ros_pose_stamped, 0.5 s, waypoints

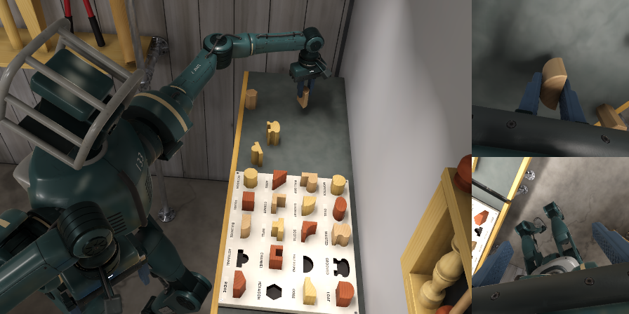R 290 -218 367, 0 0 -100, -35 -94 0, 110. L 229 760 92, 0 0 -100, -63 -78 -1, 24. Base. Camera 649 -426 1124, -34 58 -74, 86 51 1
right_pose: {position: {x: 0.2901, y: -0.2182, z: 0.3674}, orientation: {x: 0.984, y: -0.175, z: 0.000, w: 0.002}}
right_gripper: {position: 0.1100}
left_pose: {position: {x: 0.2295, y: 0.7600, z: 0.0924}, orientation: {x: -0.942, y: 0.335, z: -0.002, w: 0.002}}
left_gripper: {position: 0.0241}
base: {forward: 0.0000, left: 0.0000, turn_left: 0.000}

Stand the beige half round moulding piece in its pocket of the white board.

right_pose: {position: {x: 0.2903, y: -0.2184, z: 0.3672}, orientation: {x: 0.984, y: -0.175, z: 0.000, w: 0.001}}
left_pose: {position: {x: 0.2791, y: 0.6632, z: 0.1509}, orientation: {x: -0.926, y: 0.376, z: -0.001, w: 0.001}}
left_gripper: {position: 0.0111}
base: {forward: -0.0001, left: 0.0002, turn_left: 0.000}
